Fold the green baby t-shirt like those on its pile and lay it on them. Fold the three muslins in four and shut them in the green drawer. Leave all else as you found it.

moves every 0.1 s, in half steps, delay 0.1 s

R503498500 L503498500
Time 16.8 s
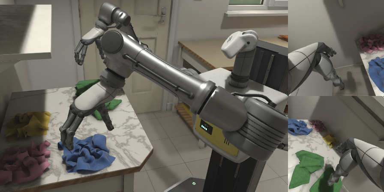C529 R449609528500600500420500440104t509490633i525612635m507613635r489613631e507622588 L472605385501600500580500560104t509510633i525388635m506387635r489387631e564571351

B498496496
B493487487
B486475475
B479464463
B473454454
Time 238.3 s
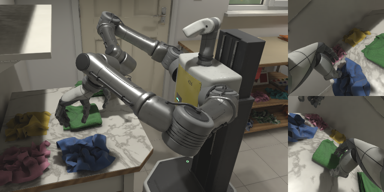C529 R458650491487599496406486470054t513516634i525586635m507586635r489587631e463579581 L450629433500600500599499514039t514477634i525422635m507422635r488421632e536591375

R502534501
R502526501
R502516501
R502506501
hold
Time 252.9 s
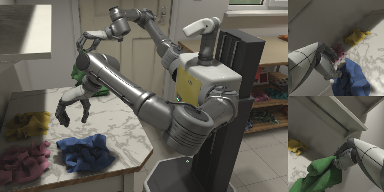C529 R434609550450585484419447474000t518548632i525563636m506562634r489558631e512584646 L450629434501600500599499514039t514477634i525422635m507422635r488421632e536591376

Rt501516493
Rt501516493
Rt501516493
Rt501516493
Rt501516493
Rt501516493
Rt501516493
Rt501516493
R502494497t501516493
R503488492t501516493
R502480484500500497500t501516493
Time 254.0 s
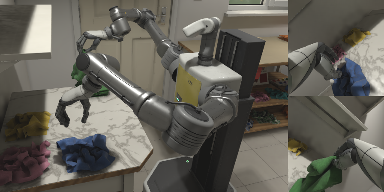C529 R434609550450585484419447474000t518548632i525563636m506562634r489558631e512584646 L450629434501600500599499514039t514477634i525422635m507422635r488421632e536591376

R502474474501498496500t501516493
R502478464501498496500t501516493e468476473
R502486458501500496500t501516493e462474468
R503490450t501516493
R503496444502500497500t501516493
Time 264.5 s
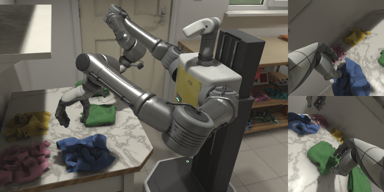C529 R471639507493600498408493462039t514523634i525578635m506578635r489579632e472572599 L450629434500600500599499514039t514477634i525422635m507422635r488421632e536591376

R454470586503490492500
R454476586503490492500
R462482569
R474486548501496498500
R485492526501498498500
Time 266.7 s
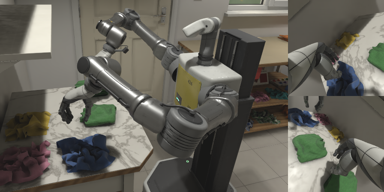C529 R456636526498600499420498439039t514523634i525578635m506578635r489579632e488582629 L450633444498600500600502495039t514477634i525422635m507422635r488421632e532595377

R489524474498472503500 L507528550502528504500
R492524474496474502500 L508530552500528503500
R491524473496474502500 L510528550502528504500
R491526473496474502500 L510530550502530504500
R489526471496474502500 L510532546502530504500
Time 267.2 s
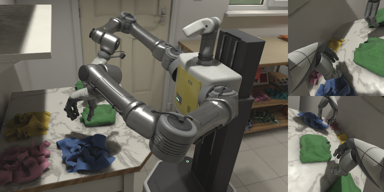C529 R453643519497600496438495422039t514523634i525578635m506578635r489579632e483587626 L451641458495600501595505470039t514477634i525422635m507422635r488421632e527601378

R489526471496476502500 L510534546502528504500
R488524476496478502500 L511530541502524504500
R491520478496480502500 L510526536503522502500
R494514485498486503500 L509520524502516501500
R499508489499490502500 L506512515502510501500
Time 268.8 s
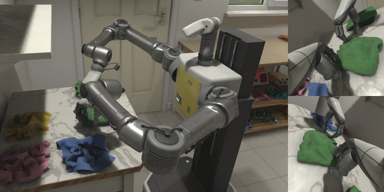C529 R449656511496600492455491411039t514523634i525578635m506578635r489579632e476595622 L454656472493600505583509444039t514477634i525422635m507422635r488421632e523613381

hold
R503502500
hold
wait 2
L502500501
R501500498 L502502501
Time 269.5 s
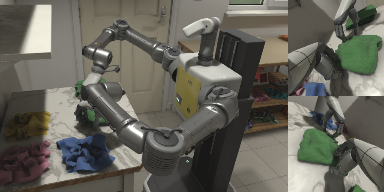C529 R449658511496600492454491411039t514523634i525578635m506578635r489579632e476596622 L454658472493600505583509445039t514477634i525422635m507422635r488421632e523614381

R501502498
L501504498
R503502500 L501504498
L503504500
R503502500 L503502500
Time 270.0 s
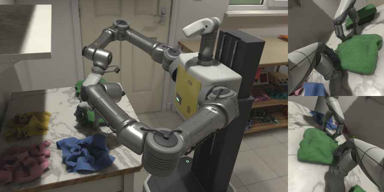C529 R449659511496600492454491411039t514523634i525578635m506578635r489579632e476596622 L454659472493600505583509445039t514477634i525422635m507422635r488421632e522615381

R501502498 L502504501
R501502498t501503500i500496500m500497500r500496500 Lt501497500i500503500m500503500r500503500
Rt500506499i500497499m500499499r500494500 Lt500495500i500502500m500501500r500506500
Rt500501500i500499500m500499500r500499500 Lt501489498i500505499m500503499
R503500500t500501500i500499500r500498500 L503500500t500499500i500501500m500502500r500501500
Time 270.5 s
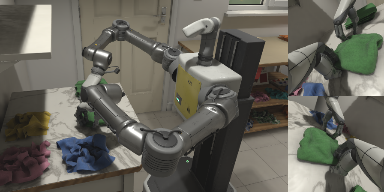C529 R449660511496600492454491411033t515527634i525575635m506577635r489575632e475596621 L454660472493600505583509444034t515473634i525424635m507423635r488425632e522615381

Rt500506499i500496500m500498500r500496500 Lt500498500i500504500m500504500r500502500
Rt500500501i500499500m500499500r500498500 Lm500504501
Rt500502500i500497500m500496500r500497500 L501502498t500499500i500501500m500499500r500503500
Rt500501500i500497500m500496500 Lt501490498i500505499m500502499r500504500
R503500500m500496500 L503504500t501482495i499509497m500505498r500504500
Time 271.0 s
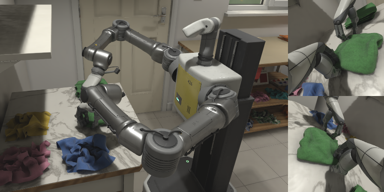C529 R449660511496600492454491411029t515528634i525573635m506574635r489572632e475597621 L454660472493600505583509444027t515470634i525428635m507426635r488429632e522616381

Rt501509498i500497499m500499499r500497500 Lt501483495i499509498
R503502500t501516496i499493498m500498499 Lt500491498r500502500
R503502500t501517496i499492498m500497499 L503500500t499500500i500501500m500501500r500502500
R501502498t500510497r500498500 Lt498504502i500500501m500500501r500502500
R501502498t499502500i500497500r500498500 L501502498t498506502i501499501r500502500
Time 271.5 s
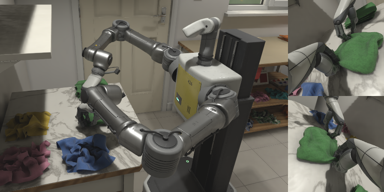C529 R449660511496600492454491411006t518545630i524565634m506570634r489569632e475597621 L454661472493600505583509445006t518455631i524435633m506432634r489433632e522616381

Rt498497501i500500501r500497500 Lt498506502i501498501r500502500
Rt498494502i500501501m500500501 Lr500502500
Rt498495502i500502501r500498500 Lt499504502
R503502500t499495502 Lt499505502i500498501
Rr500498500 Lm500500501
Rt499497501 Lr500501500
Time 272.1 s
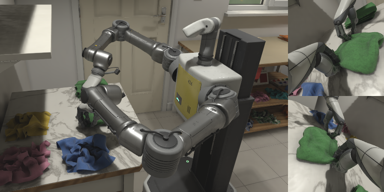C529 R449661511496600491454490412011t517539633i524565634m506569635r489565632e475597621 L454661472493600505583509445011t517460633i525434635m506432635r489436632e522616381

Rt500501500i501500500m500499500 Lt499501500i500501500m500502500
Rt500503499i500499500m500498500 Lt499500500i500502500r500501500
Rt500509497i500496499m500497499 L503502500t500494499i500505499m500503499
Rt501516494i499492497m500495498 Lt501487495i499509497m500505498r500501500
Rt501515494i499491497m500495498r500499500 Lt501483494i499511496m500506498
Rt500511496 Lt501487495r500502500
R502502501t500511496 Lt500488495m500504499
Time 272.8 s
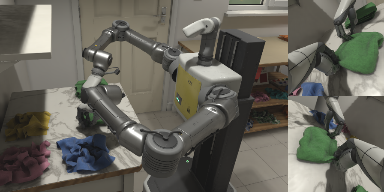C529 R449661511496600491454490412001t518547631i524563634m506564633r489563632e475597621 L454661472493600505583509445000t518454631i525437634m507437634r489438631e522616381

Rt500511496i499491498 Lt500488495i498510497
Rt500511495i499491497m500497499r500499500 L501502498t500487495r500501500
Rt500512495i499490497 Lt501487495m499504499
Rt500512495m500496499r500498500 Lt501486495r500501500
Rt500512495 Lt501486494i499511496r500501500
Rt500512495 Lt501486494m500504498r500501500
Rt500513495i498490497 Lt501486494r500501500
Rt500513495 Lt501486494
Rt501513495m500496499 Lt501486494
Rt501513494i499489496r500499500 Lt501486494
Rt501514494 L502502501t501486494
R500500500t501514494 L502500501t501486494
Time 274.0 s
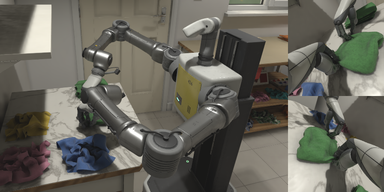C529 R449661511496600491454490412000t518547632i524563635m506563634r489560632e475597621 L454661472492600505583509445000t518453632i525437634m506439634r489441631e522616381

R500496500t501514494 L502494501t501486494
R500486500499502502500t501514494 L502484501500498503500t501486494
R501476498t501514494 L502474501502496504500t501486494
R501468498498502503500t501514494 L504466501502494504500t501486494
R500464497498500503500t501514494 L504462501502492504500t501486494m500504499
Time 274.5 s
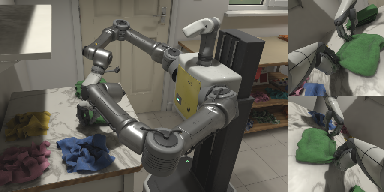C529 R449658511495599491454489412000t518547631i524563635m506563634r489560632e476596622 L453658472491599506584511446000t518453632i525437635m506439634r489441631e522615381

R497462498496500505500t501514494 L503462502500492507500t501486494
R497462498497502508500t501514494 L504462505498492509500t501486494
R500462497497502513500t501514494 L506460505496492512500t501486494i498512496r500501500
R501462496499500514500t501514494 L509460504493494512500t501485494
R499464494499500514500t501514494 L512464504493494512500t501485494m500504498
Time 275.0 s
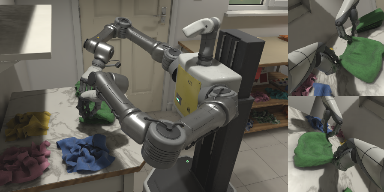C529 R448648510488599488454484413000t518547631i525563635m506562634r489560632e478593623 L454648473483598504586517452000t518454632i525438635m506439634r489442632e523608381

R498468496500500513500t501514494 L511470506494494511500t501485494
R500476497500500510500t501514494i498488496 L509478504494496508500t501485494m500505498
R500484497t501514494 L506486502496498505500t501485493
R502492497500500503500t501514495m500496499 Lt501485493r500501500
R502498497t501514495i499488496r500499500 L503496500t501485493
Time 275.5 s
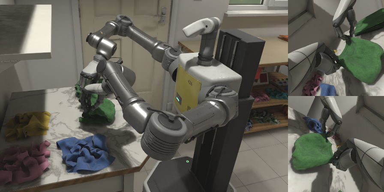C529 R446642509480597488455480413000t518547632i524563635m506562634r489560632e479590623 L455642474476597498587521455000t518453632i525438635m506439634r489442631e522602382

Rt501514494 Lt501485494i498513496
Rt501515493i499487495m500495498r500498500 L503498500t501485494
Rt501515493i498487495 Lt501484493
Rt501515493 Lt501483493m500505498
Rt501515493 Lt501483493
Rt501515493 Lt501483493r500501500
Rt501515493 Lt501483493i497513495
R503494500t501515493 L503496500t501483493
R504490501t501515493 L507490500499498502500t501483493
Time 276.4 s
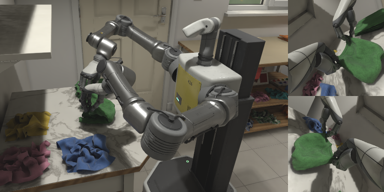C529 R447642509479597488455480413000t518547632i525563635m506561634r489558632e479590623 L455642474476597498587521455000t518454632i525438636m507440635r489444631e522602382

R509480502499502502500t501515494 L512480501500498503500t501483493
R514472501498502503500t501515494 L516472502499498504500t501483493
R516464499496502505500t501515493e510482503 L517466501499498504500t501483493
R514460501498502506500t501515493 L519462502499496504500t501483493
R512458501498502506500t501515493 L517458501499496504500t501483493
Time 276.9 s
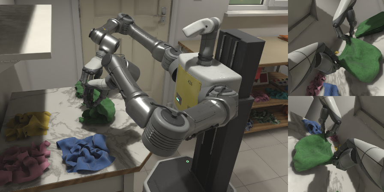C529 R449636509477596486455477414000t518548632i525563635m506561634r489558632e480588624 L458636474473596497587523456000t518454633i525438636m507440635r489444631e523599382

R512458501498502503500t501515493 L514458501498496506500t501483493
R508458499498502503500t501515493 L512458501498498506500t501483493m500506498
R507456498496502505500t501515493 L509458502499498504500t501483493
R504456498498502506500t501515494 L506456499501498506500t501483493
R504456498499504504500t501515494 L504458498501498506500t501482493i498514495r500501500
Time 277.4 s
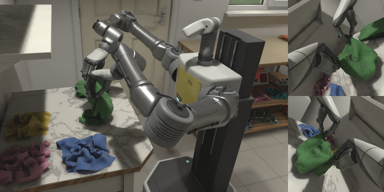C529 R450625509473595485454473415000t518547632i525563635m506561634r489558632e483584625 L461625475469595496587526458000t518454633i525438636m507440635r489444631e525592383

R502456497499504504500t501515493 L504456498499498504500t501482492m499506497
R502456497496502505500t501515493 L504456498499496504500t501482492
R500456497496502505500t501515493 L504456498498496506500t502482492
R500456497498502506500t501515493 L504456498498498506500t502482492
R500456497499502504500t501515493e503482492 L503456500499498504500t502482492
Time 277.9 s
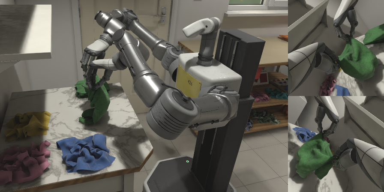C529 R450614509469593484453470417000t518548632i525563635m506561634r489558632e484581624 L461614474465593494587530460000t518453633i526438636m506440635r489445631e526586384

R500458497499502504500t501515494 L501458498499498504500t502482492
R497458498496502505500t501515494 L501458498499500504500t502482492
R495460496496502505500t501515493 L497458498498500506500t502482492
R492458497499502504500t501515493 L492458497t502482492
R488458496499502504500t501515493 L488460496499500504500t502482492
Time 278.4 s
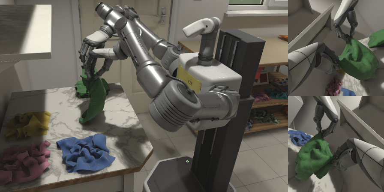C529 R448604508465592482453466418000t518548632i525563635m506561634r489558632e485577623 L460604474461592493586533461000t518453633i526438636m506440635r489445631e528581385

R486460495496502505500t501515493 L485460493499500504500t502482492
R485462493496502505500t501515493 L485462493498500506500t502482492
R485464493499502504500t501515494 L485464493t502482492
R486468492499502504500t501515494 L485468493499500504500t502482492
R489476494t501515493 L489476494t502482492
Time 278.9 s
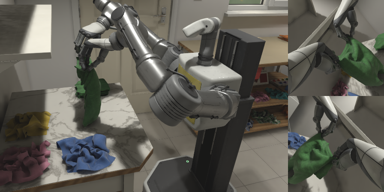C529 R444594507461590482453464420000t518548632i525563635m506561634r489558632e484575621 L455594472458591492585535460000t518453633i526438636m506440635r489445631e528578387

R494486498499502502500t501515493 L495484496500500503500t502482492
R500492500t501515493 L498492499500500503500t502482492
Rt501515493 L501496498t502482492
Rt501515493 Lt502482492
Rt501515494 Lt502482492
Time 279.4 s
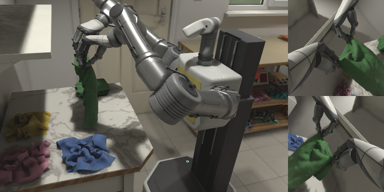C529 R443591506460590481452463421000t518548632i525563635m506561634r489558632e484575620 L454592472457590492584537460000t518453633i526438636m506440635r489445631e528577388

Rt501515494 Lt502482492
Rt501515493 Lt502482492
Rt501515493 Lt502482492
Rt501515493 Lt502482492
Rt501515493 Lt502482492
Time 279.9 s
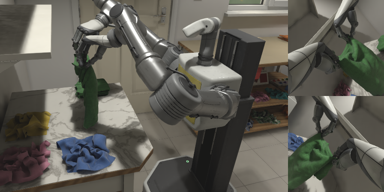C529 R443592506460590481452462421000t518548632i525563635m506561634r489558632e484575620 L454592472457590492584537460000t518453633i526438636m506440635r489445631e528578387

Rt501515493 Lt502482492
Rt501515493 Lt502482492
Rt501515494 Lt502482492
Rt501515494 Lt502482492
Rt501515493 Lt502482492
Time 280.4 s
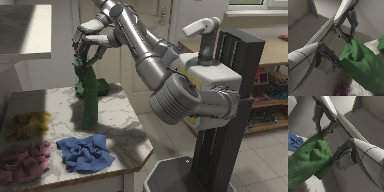C529 R442592506460590481452462421000t518548632i525563635m506561634r489558632e484575620 L454592472457590492584537460000t518453633i526438636m506440635r489445631e528578387

Rt501515493 Lt502482492
Rt501515493 Lt502482492
Rt501515493 Lt502482492
Rt501515493 Lt502482492
Rt501515493 Lt502482492
Rt501515494 Lt502482492
Rt501515494 Lt502482492
R501498498t501515493 Lt502482492
R497496498t501515493 L498496499t502482492
R494494495t501515493i498486495 L492494497501498498500t502482492
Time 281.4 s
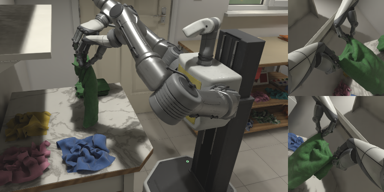C529 R442592506460590481452462421000t518548632i525563635m506561634r489558632e484575620 L454592472457590492584537460000t518453633i526438636m506440635r489445631e528578387

R485490493500502500500t501515493 L485490493t502482492
R477486490500504497500t501515493 L476486492501496498500t502482492
R470484487500506497500t501515493 L469484488503494500500t502482492
R464484485500506497500t501515493e485492473 L464486488504494498500t502482492
R461488485498506499500t501515493 L463490486504494498500t502482492
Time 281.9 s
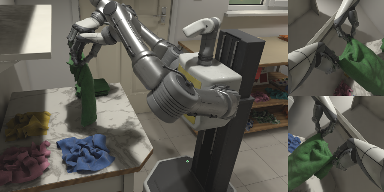C529 R437589505461591482450463422000t518547632i525563635m506561634r489558632e481574616 L448589470458590492586536463000t518453633i526438636m506440635r489445631e526577389

R461490485497508498500t501515493 L459492484504494498500t502482492
R457498484497508498500t501515493 L455496483503494500500t502482492
R452500484497506500500t501515493 L452500484502494501500t502482492
R452502484499506502500t501515494 L454502485503494502500t502482492
R459502484497506500500t501516494 L458504486503494502500t502482492
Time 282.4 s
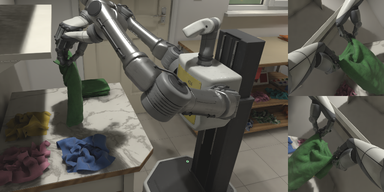C529 R425588501463591483444463426000t518547632i525562635m506561634r489558632e477574609 L437588466460592492588535469000t518453633i526438636m506440635r489445631e522579392

R474504488497506500500t501516493 L474506491500494503500t502482492
R489506494t501516493m500495498 L491508496t502482492
R498510499498502503500t501516493 L504516501t502482492
R503514500499502504500t501516493 L510528503500502503500t502482492
R504520498t501516493 L514540505499502504500t502482492
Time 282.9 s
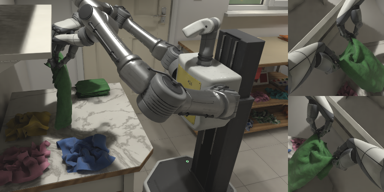C529 R419590498462591483442462428000t518548632i525563635m506561634r489558632e475575606 L430591465460591491589537472000t518453633i526438636m506440635r489445631e520580393

R504522495500500503500t501516493r500499500 L515548507t502482492
R504522495t501516493 L518550509499502502500t502482492
R505522496499500502500t501516493 L523548510499504502500t502482492
R505520496499500502500t501516493 L523544510t502482492
R507520498500498503500t501516493 L523540510497502500500t502482492
